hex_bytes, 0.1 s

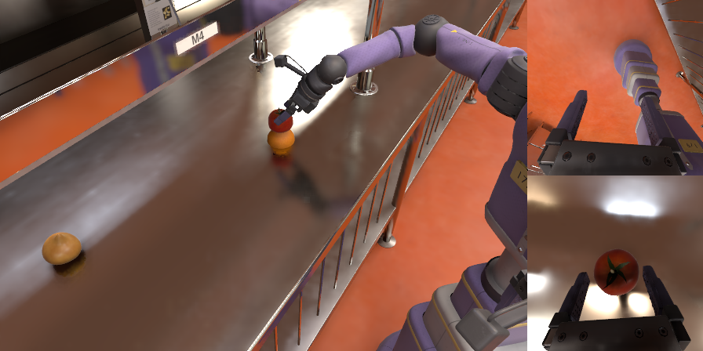R 28 572 841, -60 76 23, 35 0 94, 68. L 246 394 164, 0 100 0, -16 0 99, 68. Camera 665, -3 69 73, 100 4 0

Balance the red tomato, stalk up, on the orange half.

8467FD72780080080001D800800800800800800000
